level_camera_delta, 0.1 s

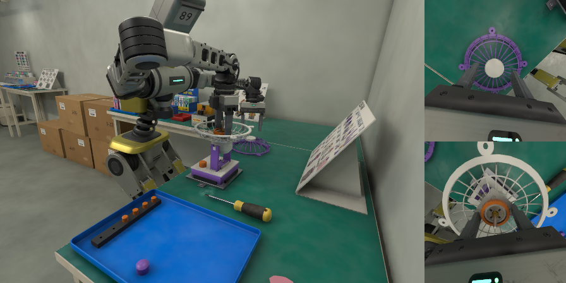R 41 202 701, 0 100 0, 37 0 -93, 67. L 194 273 996, 0 97 -26, -100 0 1, 70. Base. Camera 375, 1 33 94, 100 -3 0

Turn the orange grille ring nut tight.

R500500500500445500500 L500500500 B500500500
